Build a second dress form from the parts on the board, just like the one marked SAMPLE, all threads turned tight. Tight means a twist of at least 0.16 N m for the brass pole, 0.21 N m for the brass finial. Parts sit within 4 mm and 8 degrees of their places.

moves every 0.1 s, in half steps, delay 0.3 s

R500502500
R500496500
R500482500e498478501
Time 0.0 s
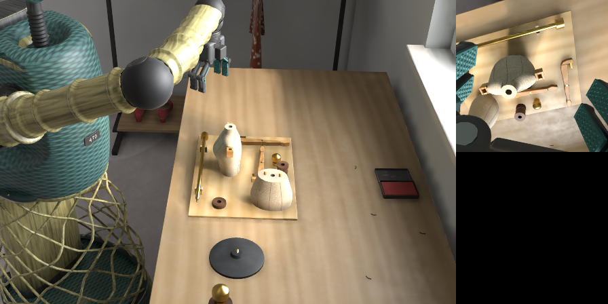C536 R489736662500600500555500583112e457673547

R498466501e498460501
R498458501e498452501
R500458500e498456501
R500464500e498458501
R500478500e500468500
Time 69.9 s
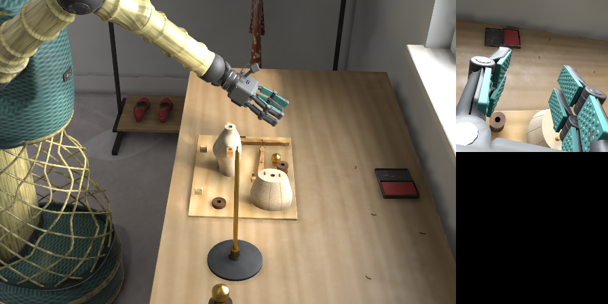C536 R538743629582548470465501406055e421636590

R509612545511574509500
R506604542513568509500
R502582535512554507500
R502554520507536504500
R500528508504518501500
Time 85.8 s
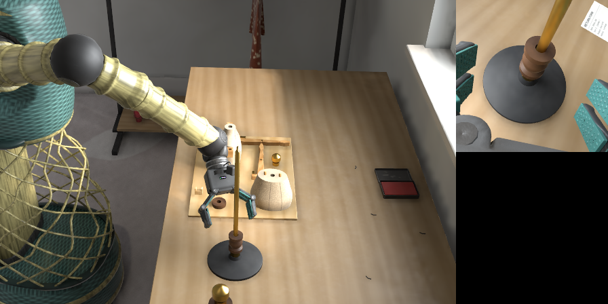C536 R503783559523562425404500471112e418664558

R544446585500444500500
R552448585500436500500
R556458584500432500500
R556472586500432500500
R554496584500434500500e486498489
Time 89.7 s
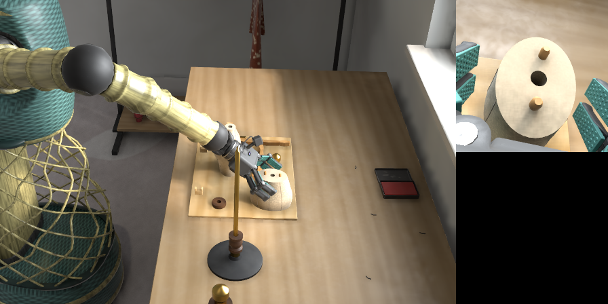C536 R536788604577562484480500402102e423671559

R501504502500500500490
R501504502500500500490
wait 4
R500480500
R500454500e484454511
R499428498500506500500
R499412496498516501500
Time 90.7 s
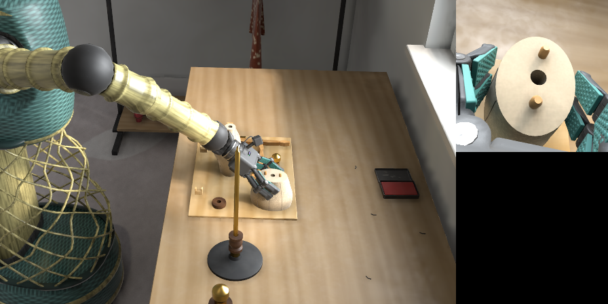C536 R536788604577562484480500402083e423671559

R499400490498530501500
R499392484500542500500
R498386480500548500500
R498382478498552501500
R496384480498554501500
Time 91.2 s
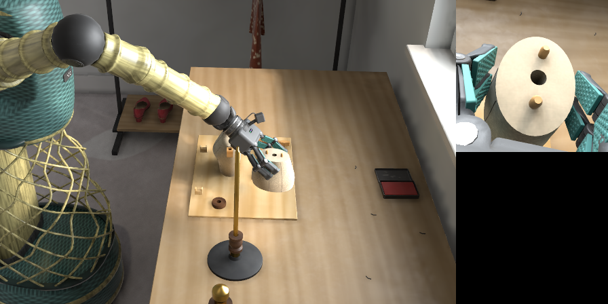C536 R536766602574562472465500406083e418655564

R497384482500554500500
R498382480500554500500
R496384478498552501500
R496384480498552501500
R497384482499552498500
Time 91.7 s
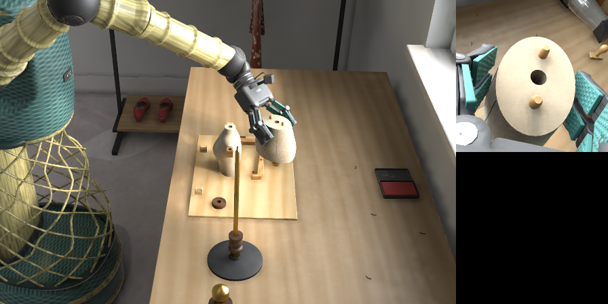C536 R535734596552562441425500434083e415637579

R497384482499552498500
R497392482498550501500
R498412486498540501500
R499436490498530501500
R498466494498516501500
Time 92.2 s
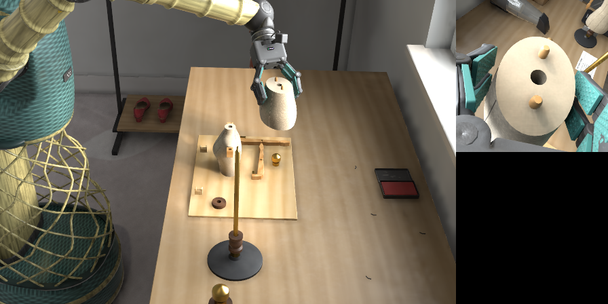C536 R534703590519562424403500475083e416629592

hold
R498500501
R498500501499500498500
hold
hold
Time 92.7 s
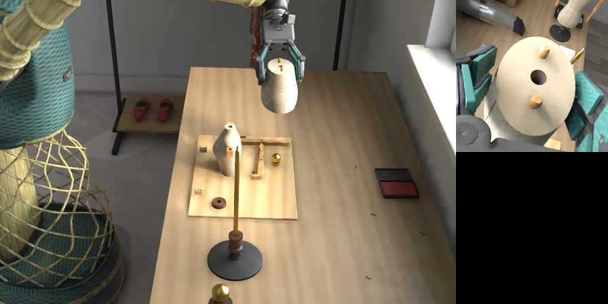C536 R534691588505561421400499493083e419629600

hold
hold
hold
R499498502
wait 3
R486502479
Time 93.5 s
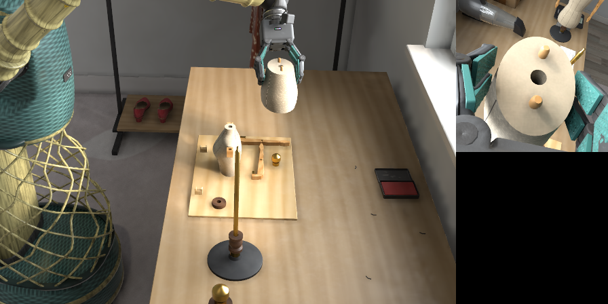C536 R534691588505561421400500493083e419629599

R473502456
R460500435
R454500428
R454500426
R451502425
R451502425
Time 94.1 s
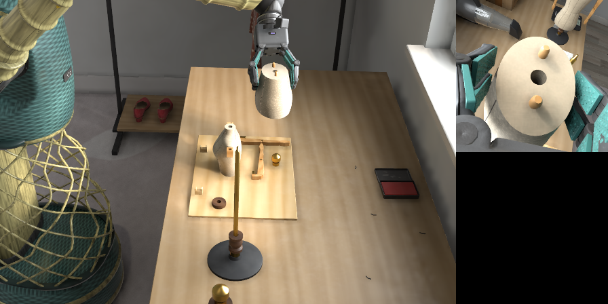C536 R529691580506561421400500493083e413627593

R453502424
R454500426
R455502430
R461510438500502500500
R470520453
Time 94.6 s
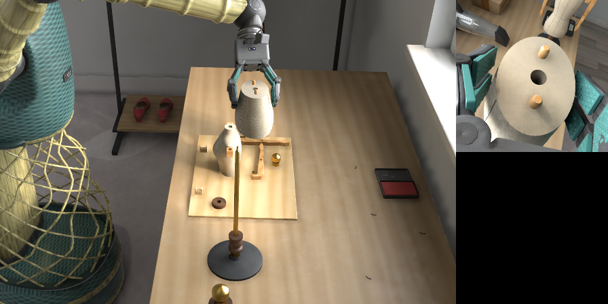C536 R516691559506561421400500493083e400624578

R485526475
R494526495
R499516504
hold
hold
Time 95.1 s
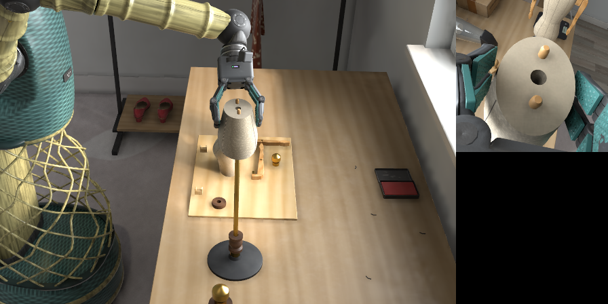C536 R507695544505562421400500494083e391625568

R500500500
hold
R501506502
R499510502
R499512502
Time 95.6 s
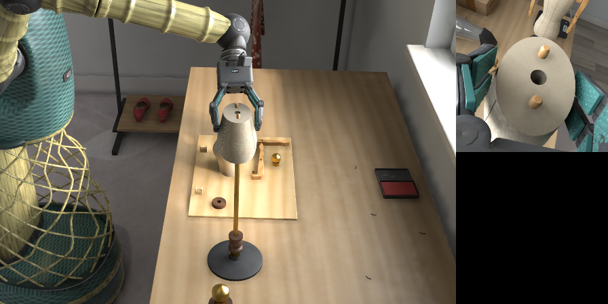C536 R507697544505562421400500494083e391626568

R501512502
R501512502
R498510501
R498506501
hold
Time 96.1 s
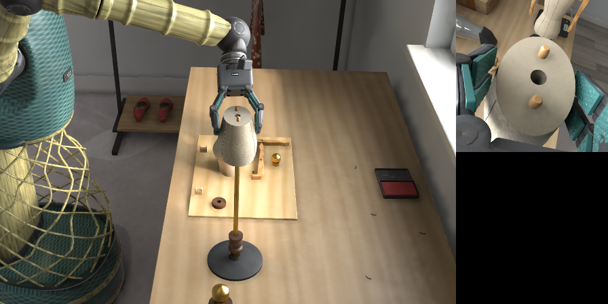C536 R507700544505562421400500494083e392627567

hold
R499528502
R501556502
R500576500
R500580500
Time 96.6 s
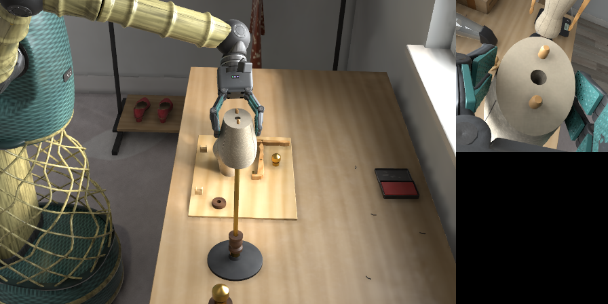C536 R507701544505562421400500494083e392627567

R499584502
R499584502
R500586500
R500586500
R499584502
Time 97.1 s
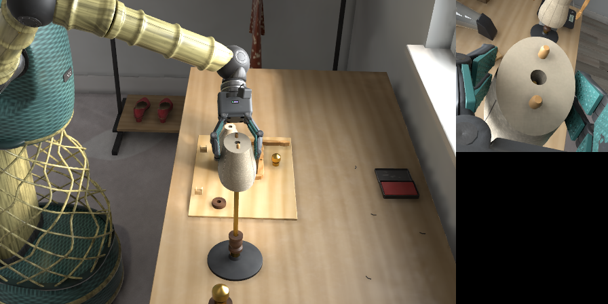C536 R507720544505561421400500494083e398633566

R501586502
R500586500
R500584500
R501574502
R501566502
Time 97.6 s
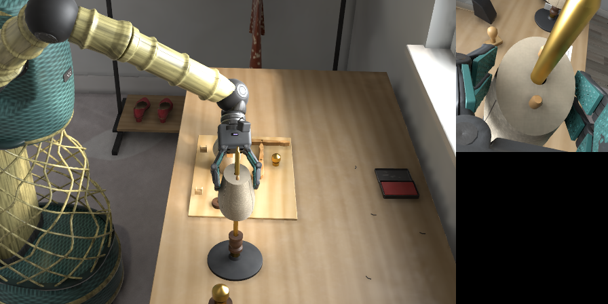C536 R507743544505561421400500494083e407642564

R500548500
R500534500
R498526501
R500524500
R500514500
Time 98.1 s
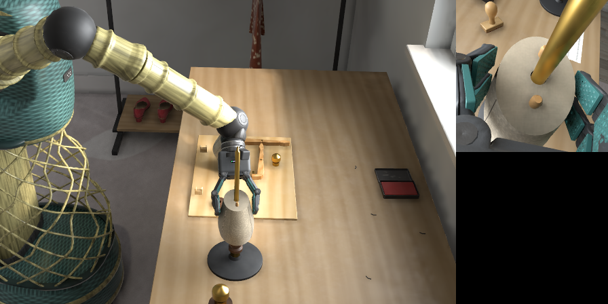C536 R507762544505561421400500494083e415651564

hold
hold
R501500502500500500500
hold
hold
hold
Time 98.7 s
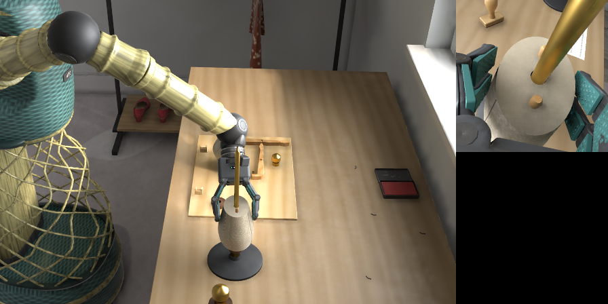C536 R507767544505561421400500494083e416654564

R500502500500500500529
hold
hold
hold
hold
hold
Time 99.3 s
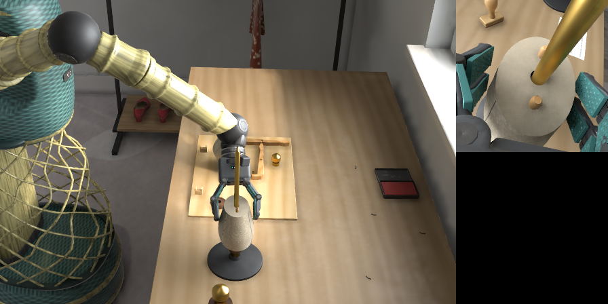C536 R507767544505561421400500494098e417654564

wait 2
R498486521
R496472543
R495456562
R495450568
R496448572502496499500
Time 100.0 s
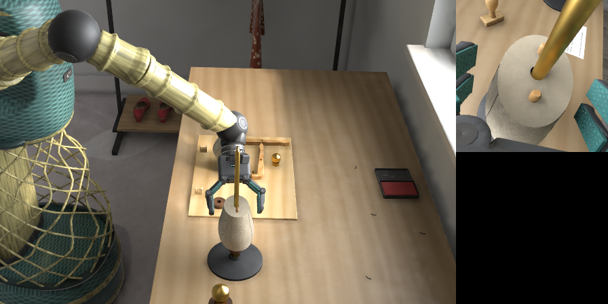C536 R507765547505561421400500494112e416653565

R496452572504490501500
R497466576509470502500
R500480577514448504500
R500492571517436508500
R502500564519432509500
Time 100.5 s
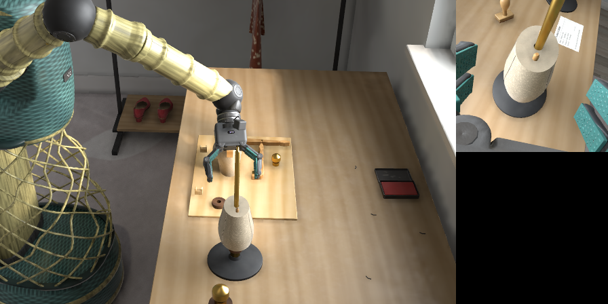C536 R506751566510563423401500487112e414643571

R502504564518428511500
R501504562517428514500
R499504563515430514500
R500502565513430517500
R500502565512430519500
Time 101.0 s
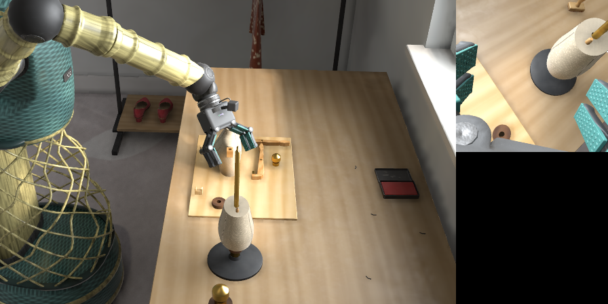C536 R506750585544576451427499432112e399639560

R500504565508430521500
R499504563506430519500
R501504560504432520500
R501504560502432520500
R499504563498430521500
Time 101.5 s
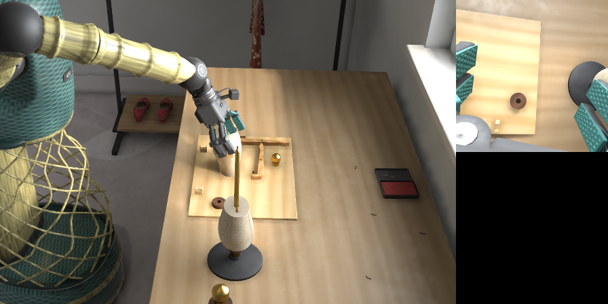C536 R506750603548587490484498401112e390643550

R498504563495430520500
R498504563493430519500
R497504561489430518500
R499504561486430517500
R498504563486432515500
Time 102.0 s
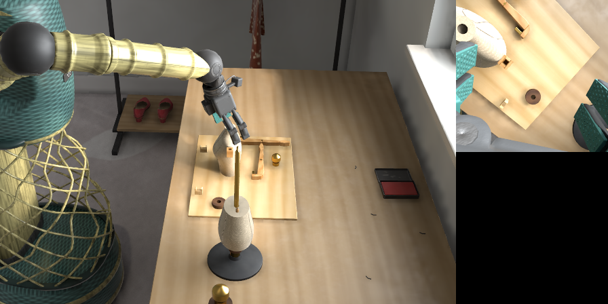C536 R505750619528595514547499412112e396652547

R497502561483432513500
R498502559482432509500
R498502559481436507500
R498504551483446505500
R499502540486456502500
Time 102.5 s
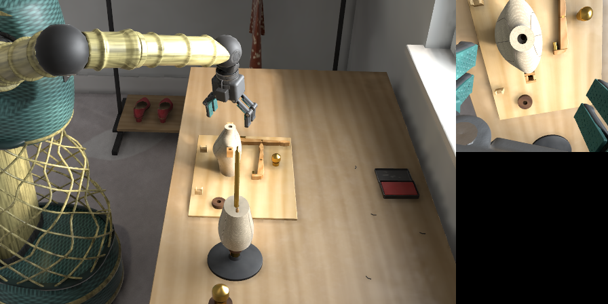C536 R504750636505599510592499460112e411657556

R498502523492474500500
hold
hold
hold
R501524498502500499460
